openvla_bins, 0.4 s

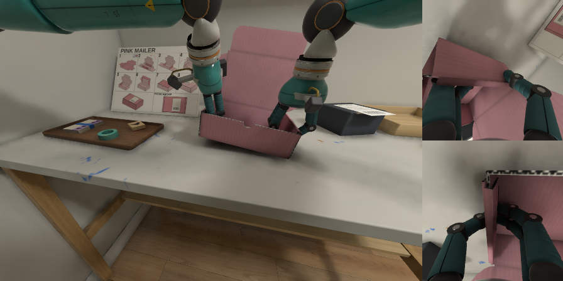R 194 -7 363, 2 81 59, -98 -10 17, 3, tips 0 -8 144, 12 14 145, -12 12 144. L 2 -84 396, 9 50 86, -27 -82 51, 37, tips 0 28 145, 12 -30 146, -12 -23 146. Base. Head 12 28. Camera 989, 0 -88 -47

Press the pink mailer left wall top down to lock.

128 128 128 128 128 128 0 128 129 127 128 128 128 128 129 128 130 129 128 130 139 147 93 128 136 128 128 125 128 128 121 128 128 128 128 128 128
